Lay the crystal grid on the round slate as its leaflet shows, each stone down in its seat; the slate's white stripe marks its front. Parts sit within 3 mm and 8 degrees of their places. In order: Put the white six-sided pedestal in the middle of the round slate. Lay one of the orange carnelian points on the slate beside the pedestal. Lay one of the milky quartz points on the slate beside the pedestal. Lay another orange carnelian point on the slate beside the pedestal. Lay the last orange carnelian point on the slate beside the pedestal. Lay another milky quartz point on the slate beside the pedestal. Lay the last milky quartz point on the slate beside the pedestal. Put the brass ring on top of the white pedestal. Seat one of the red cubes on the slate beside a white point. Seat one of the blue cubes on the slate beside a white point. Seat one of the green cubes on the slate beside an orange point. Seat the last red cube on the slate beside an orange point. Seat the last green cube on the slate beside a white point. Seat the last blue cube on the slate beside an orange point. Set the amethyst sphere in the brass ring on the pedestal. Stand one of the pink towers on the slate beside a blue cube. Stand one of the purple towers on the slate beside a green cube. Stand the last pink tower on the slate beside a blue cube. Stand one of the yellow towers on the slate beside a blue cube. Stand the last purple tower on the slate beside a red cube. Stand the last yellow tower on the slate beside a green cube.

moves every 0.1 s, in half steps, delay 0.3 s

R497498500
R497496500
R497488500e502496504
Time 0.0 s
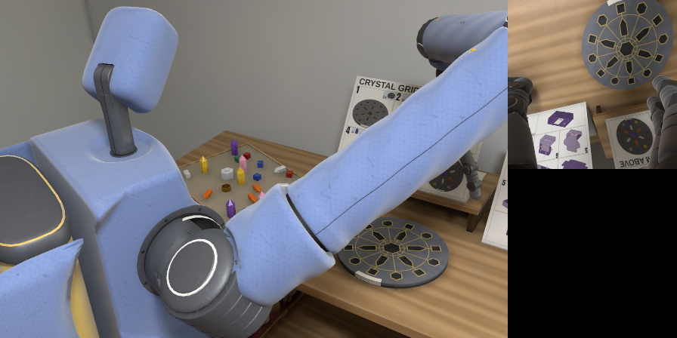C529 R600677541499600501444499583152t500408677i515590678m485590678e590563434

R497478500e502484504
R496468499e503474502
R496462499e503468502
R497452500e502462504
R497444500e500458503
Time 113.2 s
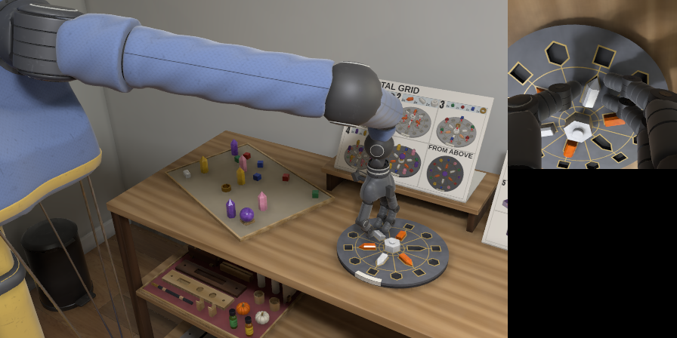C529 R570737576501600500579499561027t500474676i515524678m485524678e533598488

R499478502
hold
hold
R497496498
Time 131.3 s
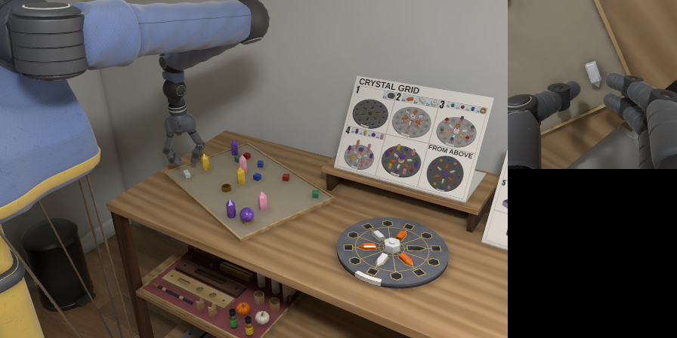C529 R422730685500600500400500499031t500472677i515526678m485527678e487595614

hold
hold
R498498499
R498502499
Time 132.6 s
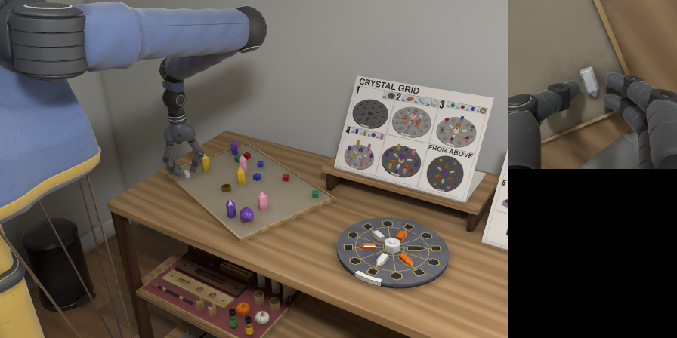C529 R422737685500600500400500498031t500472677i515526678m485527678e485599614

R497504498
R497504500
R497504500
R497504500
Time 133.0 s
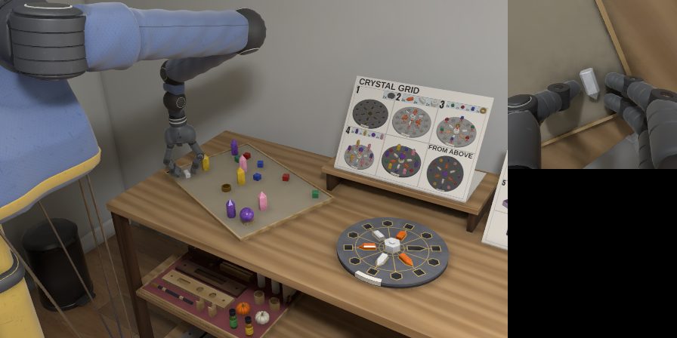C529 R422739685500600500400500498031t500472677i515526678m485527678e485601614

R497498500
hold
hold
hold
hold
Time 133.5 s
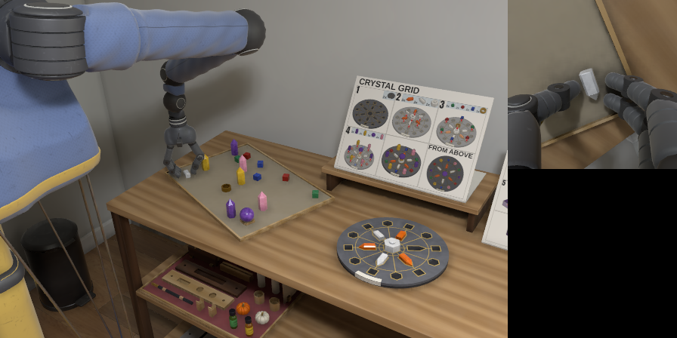C529 R422740685500600500400500498031t500472677i515526678m485527678e484601614

hold
R497496498
R497494498t500505500i500495500m500496500
Rt500506500
Rt500506500i500494500m500496500
Rt500506500i500494500m500496500
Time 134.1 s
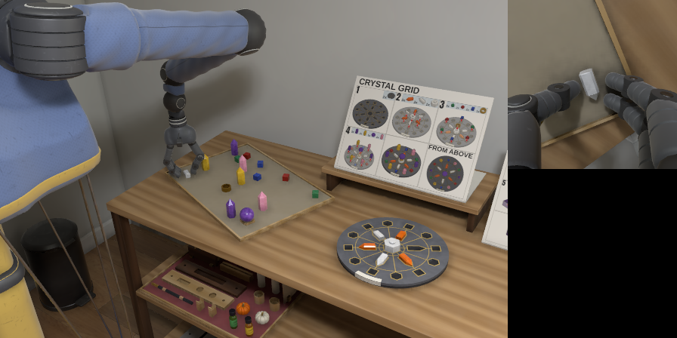C529 R422739685500600500400500498031t500473677i515526678m485527678e484601614

R497498500t500506500i500495500m500496500
Rt500506500i500494500m500496501
Rt500506500i500494500m500496500
Rt500502499i500498499m500499500
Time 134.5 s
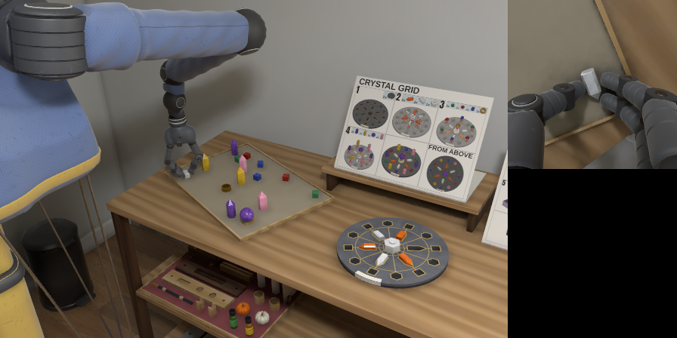C529 R422739685500600500400500498018t500480677i515519678m485522678e485601614

Rt500505497i500497498m500497498
Rt500508496i500494497m500495498
Rt500510496i500492497m500494497
Rt500508497m500494498
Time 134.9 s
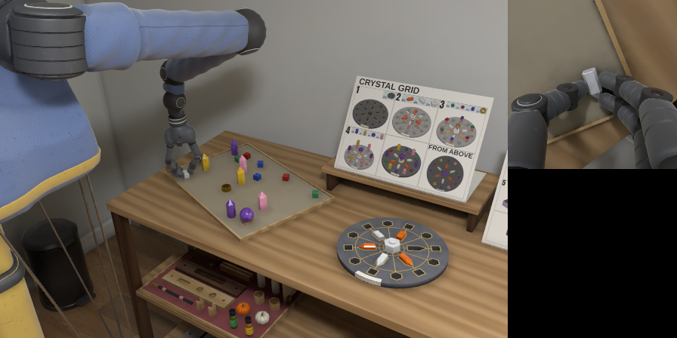C529 R422739685500600500400500498013t500483677i515517679m485520679e485601614

Rt500508497
hold
hold
R498490499
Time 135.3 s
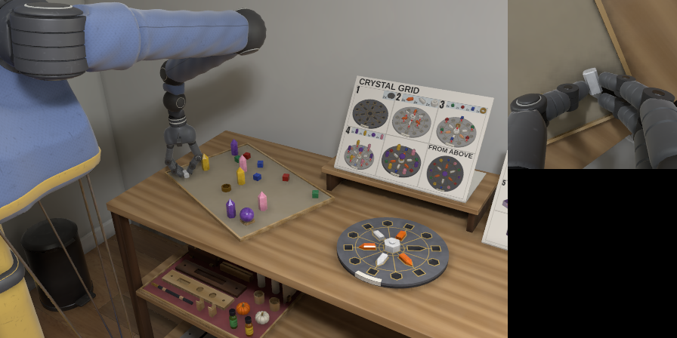C529 R422739685500600500400500498011t500484676i515517678m485519677e485601614

R501478498
R512460491
R528450479
R549442464500502500500
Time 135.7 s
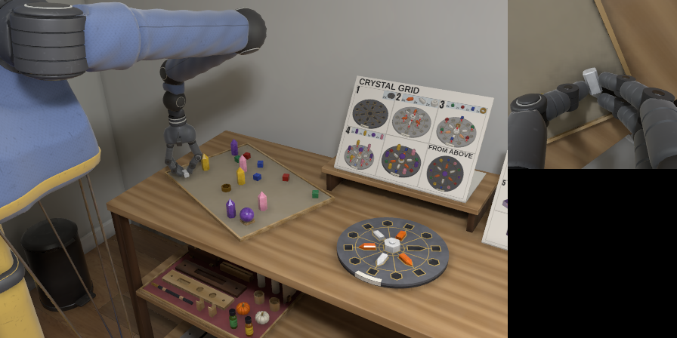C529 R422739685500600500400500498011t500484676i515517678m485518677e485601614

R566442452500506500500e562458449
R577446443498512499500e569458437
R582452439497518500500e571466428
R585456436497524500500e571470421
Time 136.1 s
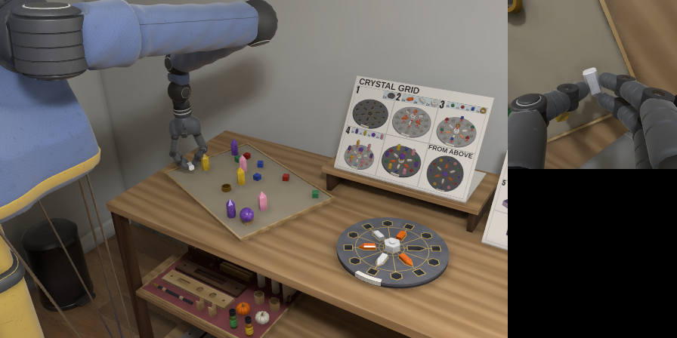C529 R430728679500600501400500499011t500484676i515517678m485518677e492594609

R586462437500526500500e567474415
R588466435500528500500
R587472433498528499500
R587478430497532500500
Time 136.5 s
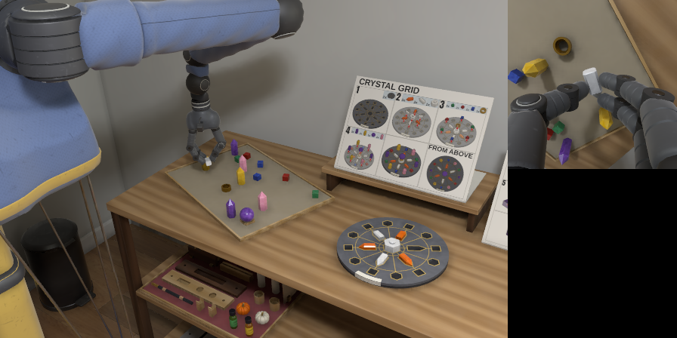C529 R448718666500600500401500513011t500484676i515517678m485518677e507586593

R587482433497534500500e550490405
R587490433498536499500e544492406
R584494433498538499500e540496405
R581498433498540499500e535496409
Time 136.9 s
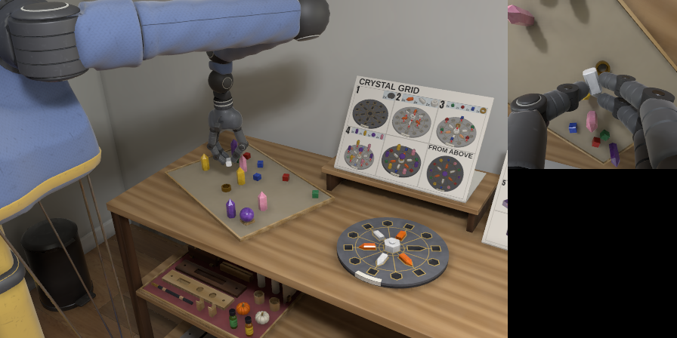C529 R467713652500600500406500535011t500484676i515517678m485518677e521582573

R580500435498540499500
R578502438498538499500
R578502438500538500500
R578502438500540500500e519504414
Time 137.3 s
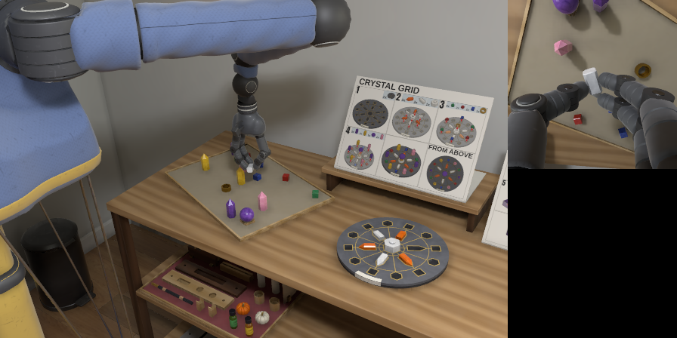C529 R486712637500600500420500560011t500484676i515517678m485518677e529580553

R578500435498540499500e516500415
R579498437500540497500i500491497e512500420
R580498435500540497500e510502416
R584496433500538500500e507500416
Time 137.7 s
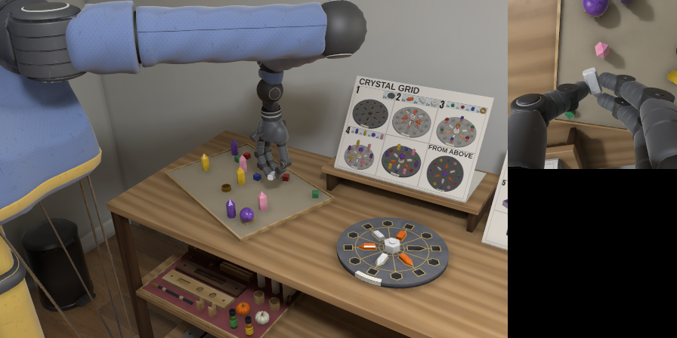C529 R503713624500600500441500580011t500484676i515517678m485518677e534581534

R587492433500538500500e505494419
R590492432498538499500e502496420
R589490434500538497500e500498423
R590492432500538497500e498498429
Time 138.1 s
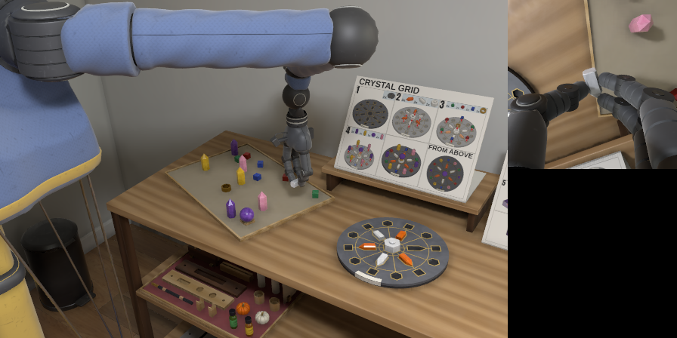C529 R521713610500600500466500594011t500484676i515517678m485518677e536580516

R589494434500536500500e496500438
R590496435500536500500e496500445
R590500432498536499500e494502448
R590504432500534497500e493506452
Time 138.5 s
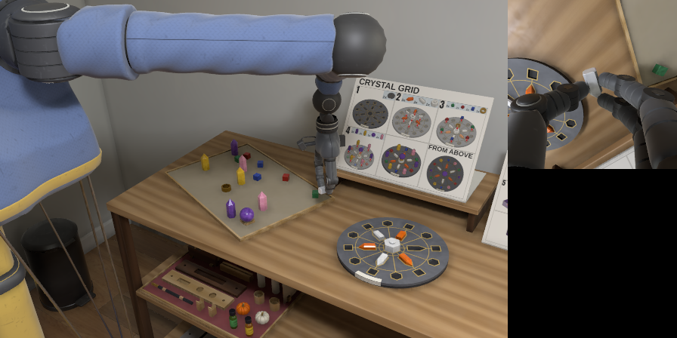C529 R541712595500600500494500600011t500484676i515517678m485518677e536579500

R589508434500532497500e495506466
R586522434498530499500e495516474
R588526435501530498500e495518476
R586532437501528498500e497520488
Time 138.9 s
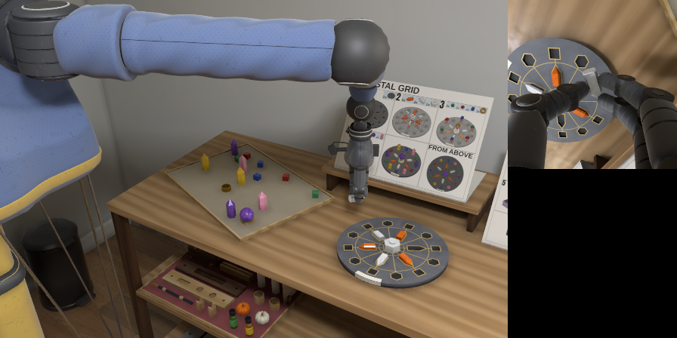C529 R561713581500600500519501598011t500484676i515517678m485518677e535579488

R581538438500526497500e498526499
R573548442500518497500e500528510
R565550449500510497500
R551548461
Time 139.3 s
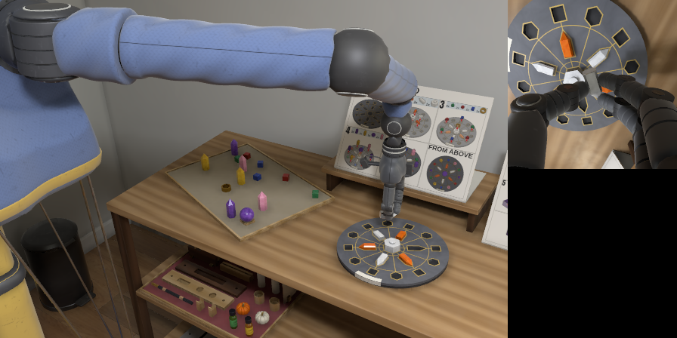C529 R580720567499600500540501592011t500484676i515517678m485518677e534581483

R533544472
R515532486
R505520494
R498508499
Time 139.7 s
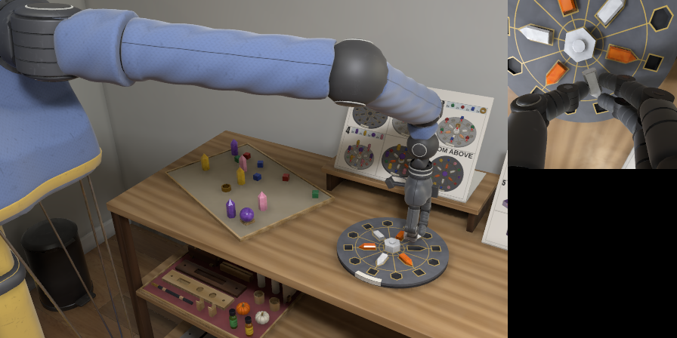C529 R593731557499600499546501589011t500484676i515517678m485518677e534587485

hold
hold
hold
R498498499500502500500
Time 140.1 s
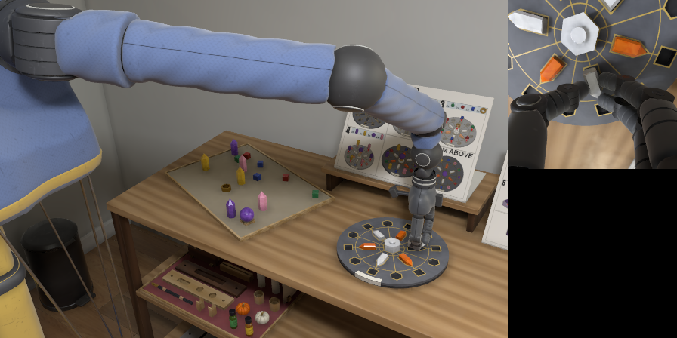C529 R595736556500600499546501589011t500484676i515517678m485518677e534590487

R500502500503504500500
R499504502
R497502500
R496502499i500490496m500496499
R496502499
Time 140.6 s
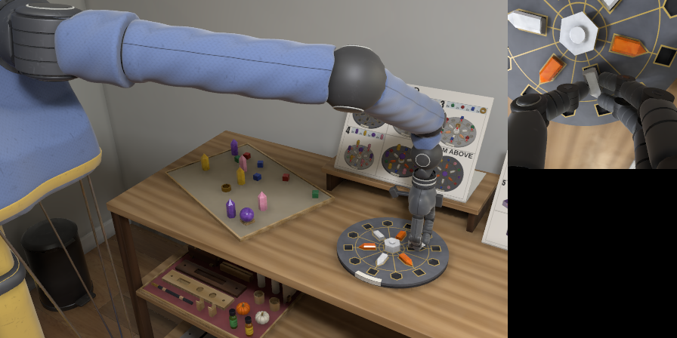C529 R595736556500600500547500588011t500484676i515517678m485518677e534590486

hold
R497498500
hold
R497498500
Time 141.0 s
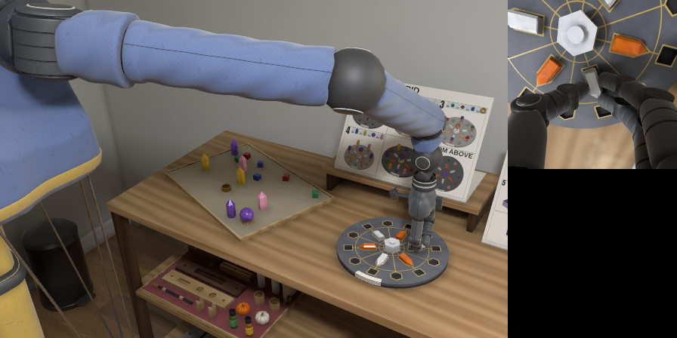C529 R595738556500600500547500588011t500484676i515517678m485518677e533591486

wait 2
Rt500504499i500495498m500498499
Rt500499500i500499500m500499500
Rt500498500i500502500m500502500
Rt500497500i500503500m500503500
Rt500496500i500504500m500505500
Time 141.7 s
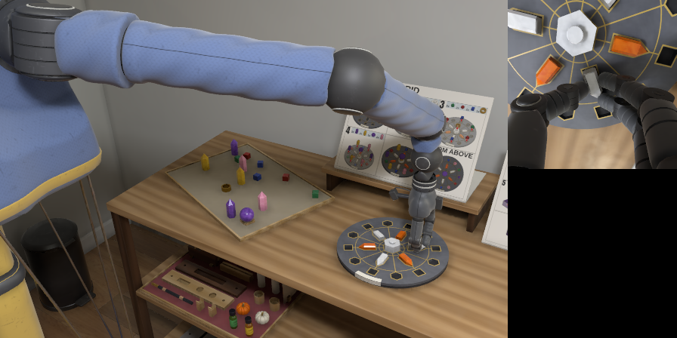C529 R595738556500600500547500588011t500484676i515517678m485518677e533591487

Rt500492500i500507500m500506500
Rt500491500i500507500m500504500
Rt500491500i500507500m500501500
Rt500494501
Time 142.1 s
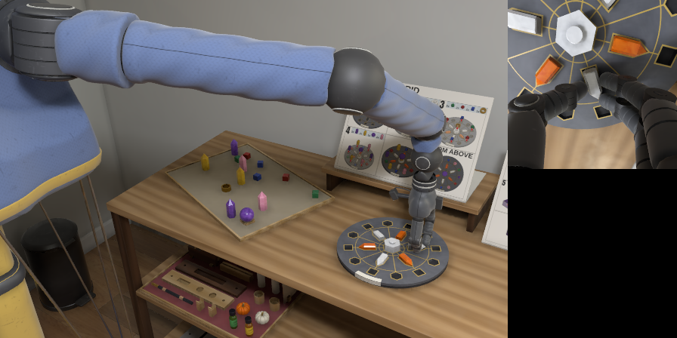C529 R595738556500600500547500588015t500482676i515519678m485521677e533591487

Rt500498500m500501500
Rt500504500i500497500m500498500
Rt500508498i500494499m500496499
Rt500510498i500492499m500495499
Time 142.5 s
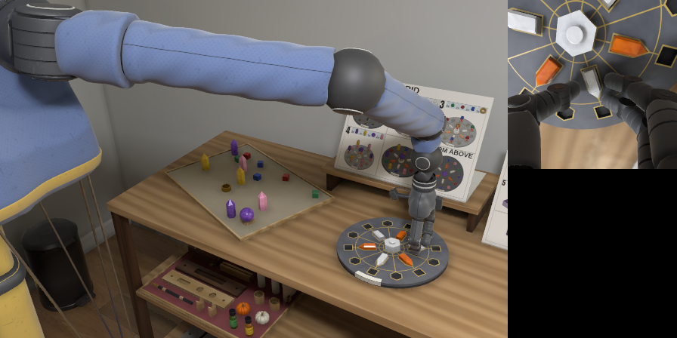C529 R595738556500600500547500588030t500473676i515525677m485524677e533591487

Rm500495499
Rt500495502i500503501m500503501
R496492499
hold
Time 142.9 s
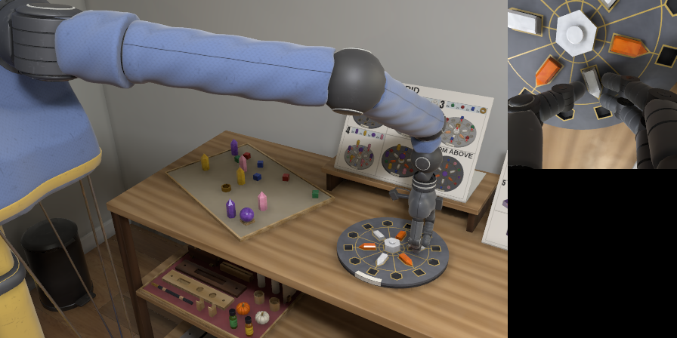C529 R595738556500600500547500588017t500480675i515520677m485520677e533591487

hold
hold
R497486500
R497476500
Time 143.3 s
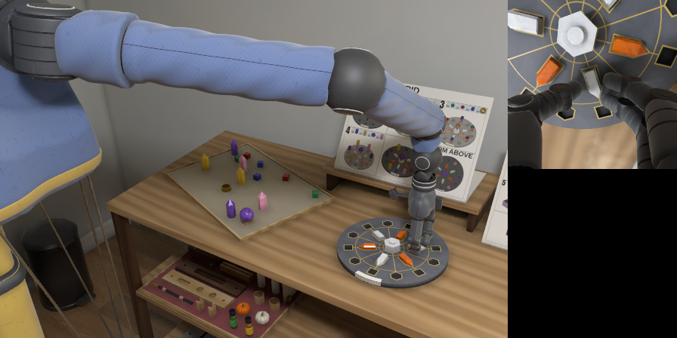C529 R595737556500600501547500588026t500475677i515524678m485524678e533591486

R488458506
R477444515t500496500i500505500m500505500
R455434531500498500500t500493500i500508500m500508500e504470495
R435436541499494502500t500493500
R422442552499488502500
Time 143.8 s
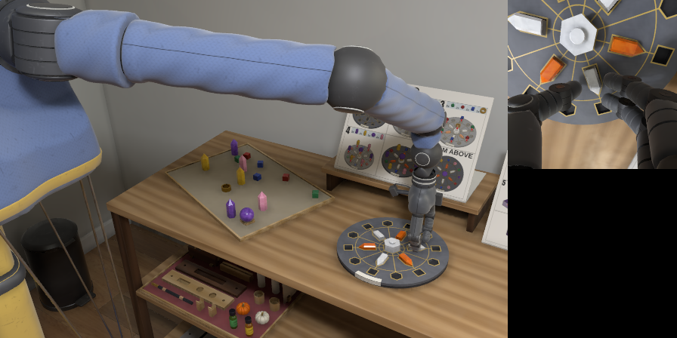C529 R595735556500600500547500588027t500474677i515524678m485524678e533589484

R413452557499484502500
R409462562499480502500
R408470564499478502500e506490529
R407476566499478502500e507490538
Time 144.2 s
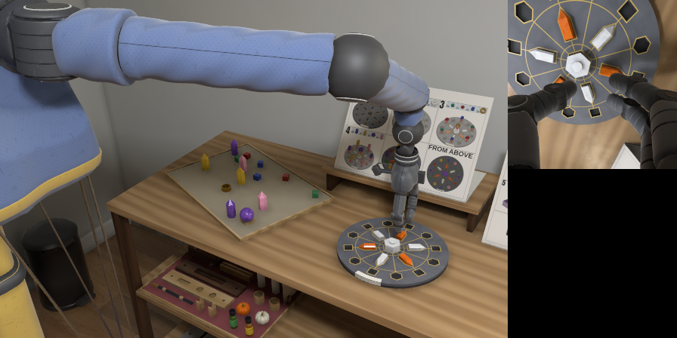C529 R583721564500600501543499590041t500467677i515531678m485531678e533583481

R405484564499476502500e508494543
R405492564499476502500
R404494566499474502500
R405498564499474502500
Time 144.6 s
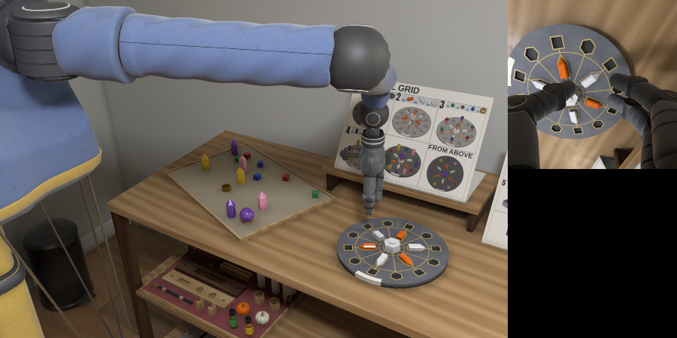C529 R564714578501600500529500596042t500467677i515532678m485532678e534580485

R406502567500472503500e504508558
R406502567502472501500e503506570
R407500566500474500500
R404498566500474500500
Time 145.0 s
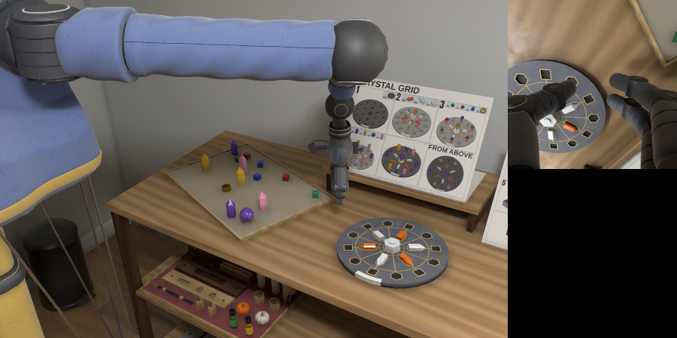C529 R544714592500600499511501599042t500467677i515532678m485532678e536581495

R405496564500474500500
R407492566500474500500e496506576
R405492564500474503500e493502584
R406494567500474503500e490506584
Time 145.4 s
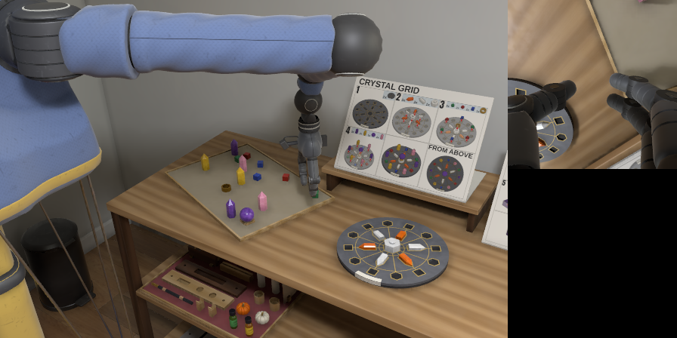C529 R524715606500600499491501600042t500467677i515532678m485532678e536582510

R406496567500476500500e487510585
R406498567500478500500e482510591
R407504566500478500500e479516589
R408512564500478500500e475522588
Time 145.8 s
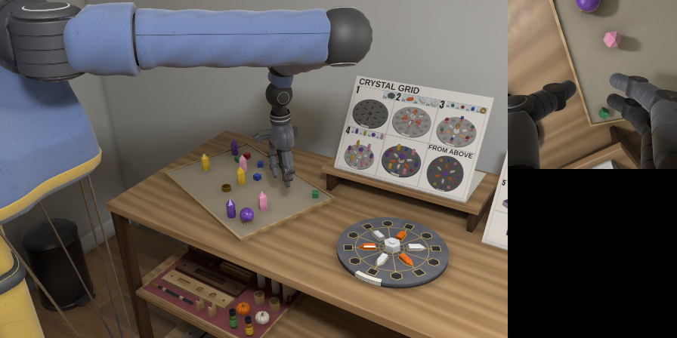C529 R505714620500600499472501596042t500467677i515532678m485532678e535583528

R408520564500478500500e469524592
R410528565500480500500e465530591
R412536562500482500500e463536584
R421544556502486501500e460538578
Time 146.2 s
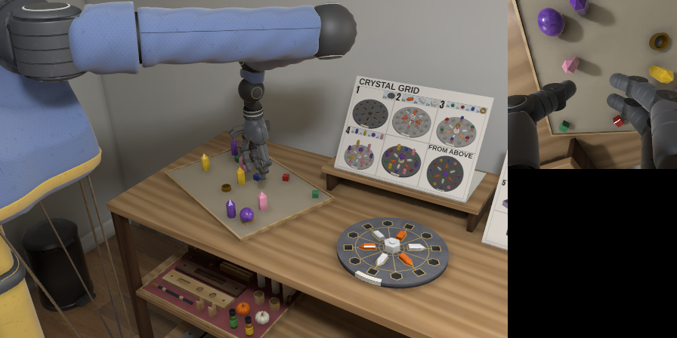C529 R486715635500600499456501590042t500467677i515532678m485532678e530586548

R432550549503492500500
R448548536
R462544524
R480534513500500500500
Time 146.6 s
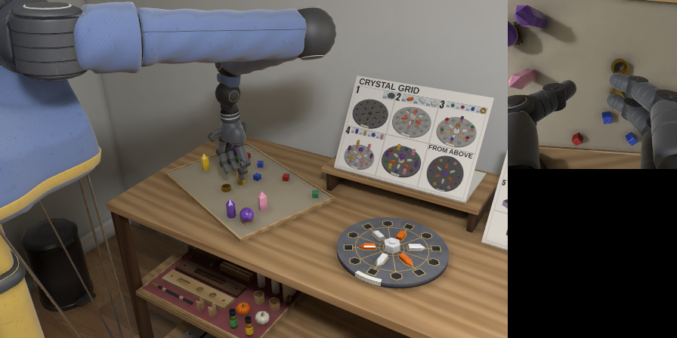C529 R468723648500600499445501583042t500467677i515532678m485532678e522592568

R489522504
hold
R497500500
hold
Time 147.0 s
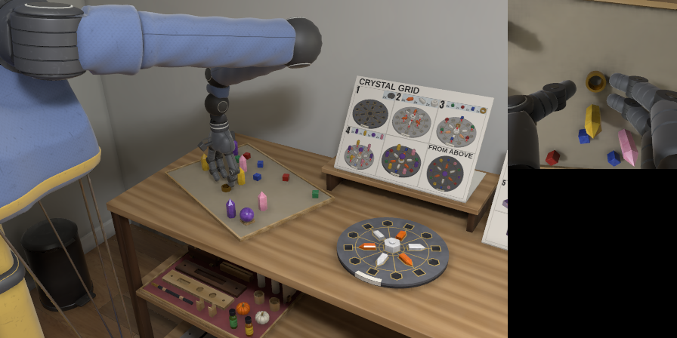C529 R460732654500600499444501583042t500467677i515532678m485532678e516600576

hold
R496502502
R496510502503498500500
R496514502
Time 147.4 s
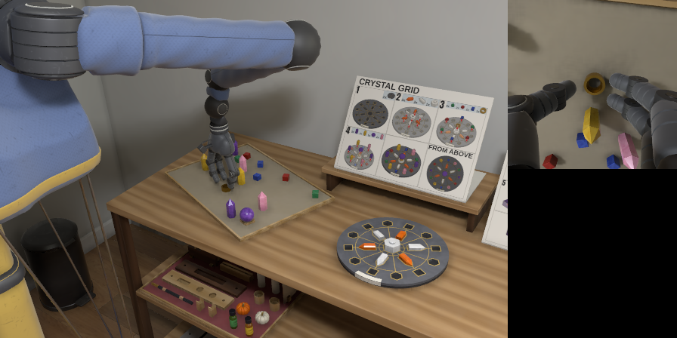C529 R459734654500600499444501583042t500467677i515532678m485532678e516601576

R496516502
R496516502
R497512500e498504503
R498506499
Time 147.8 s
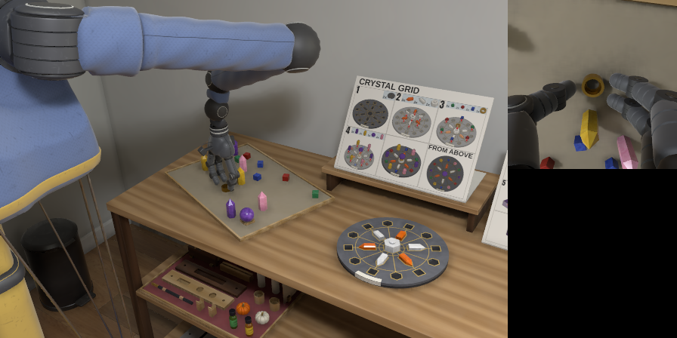C529 R459737655500600500443500582042t500467677i515532678m485532678e515602576

hold
R496498499
Rt500505500i500496500m500496500
hold
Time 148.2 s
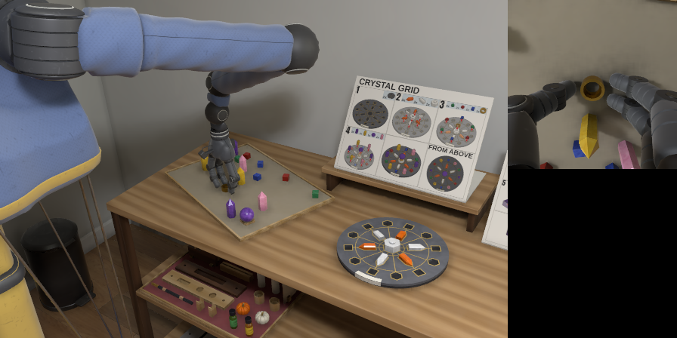C529 R459740655500600500443500582042t500467677i515532678m485532678e515603577

Rt500505500i500496500m500496500
Rt500505500i500496500m500496500
Rt500505500i500496500m500496500
Rt500505500i500496500m500496500
Rt500505500i500496500m500496500
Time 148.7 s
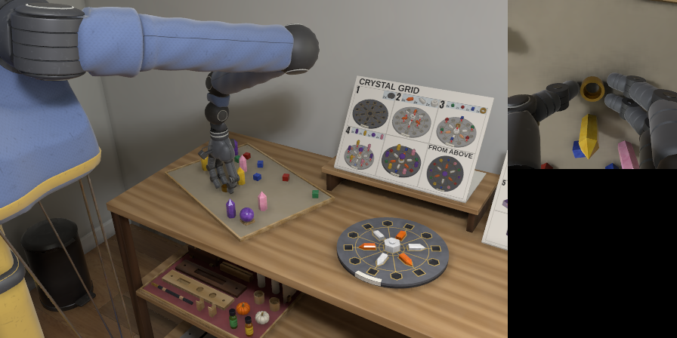C529 R459740655500600500443500582034t500471677i515528678m485528678e515603577

Rt500501500i500496500m500499500
Ri500496500m500501500
Rt500502499i500501500m500499500
Rt500506498i500499499m500496499
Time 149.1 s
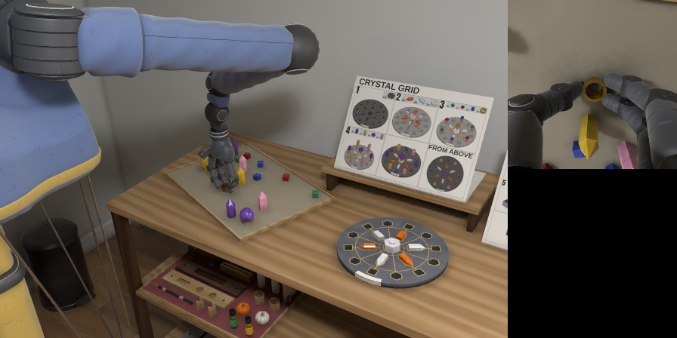C529 R459740655500600500443500582025t500476677i515524678m485525678e515603577

Rt500509497i500497498m500494498
Ri500495499
Ri500495499
Rt500506498
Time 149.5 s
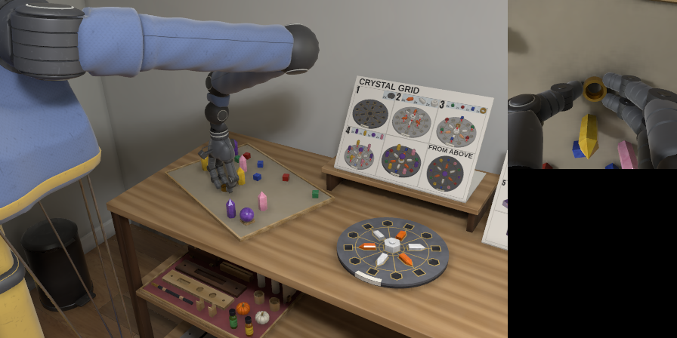C529 R459740655500600500443500582025t500477677i515523678m485525678e515603577

hold
Rt500507498
R497496500m500494499
R497488500
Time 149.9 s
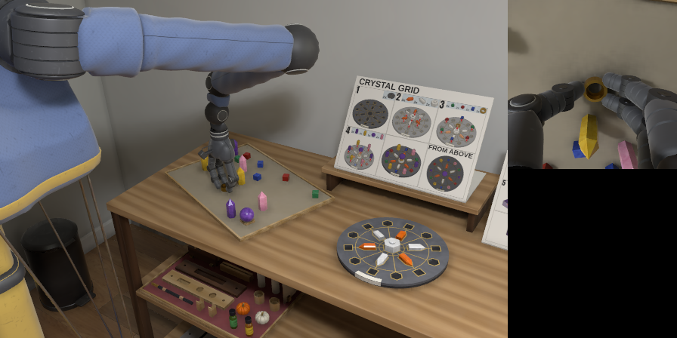C529 R459740655500600500443500582023t500478676i515523678m485524678e515603577

R498478499i500495499
R506462492i500494498m500493498
R519448481
R539438467500504500500
R556438452499506502500t500508497e541452438
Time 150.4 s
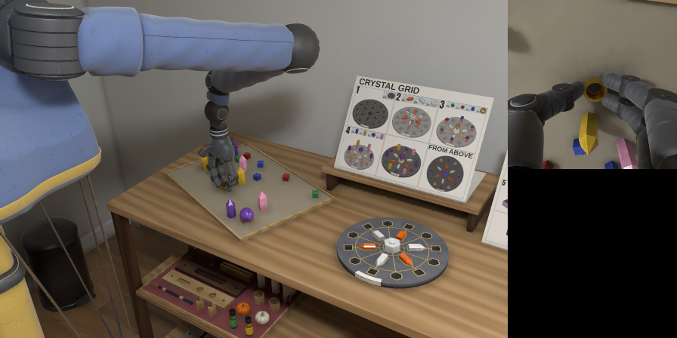C529 R459738655500600501443500582023t500478676i515523678m485524678e515602577

R567442443499510502500i500494498m500493498
R574448437498514499500
R578456435498518499500
R580464435499520502500
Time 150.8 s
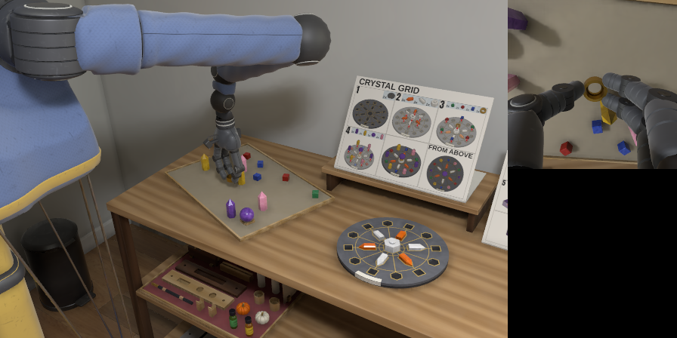C529 R467726648500600501445499584023t500478677i515522678m485524678e522594567

R581472433499522502500e530474405
R583478432498524499500
R584482433498526499500
R583490432498526499500
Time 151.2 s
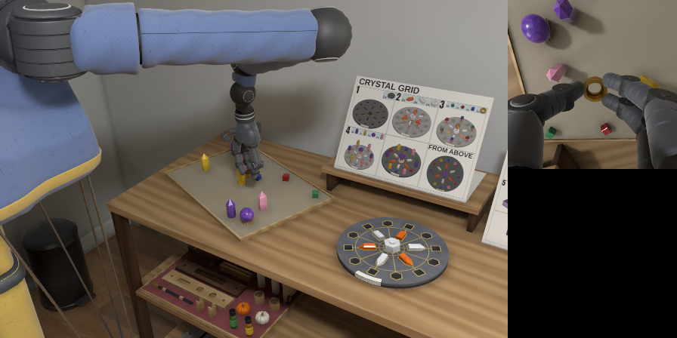C529 R484717635500600501456499590022t500478676i515522678m485524678e530587547

R584492433500528500500e512494410
R583494432500528500500e509492414
R585492431498528499500e507488413
R584490430498526499500e503492418
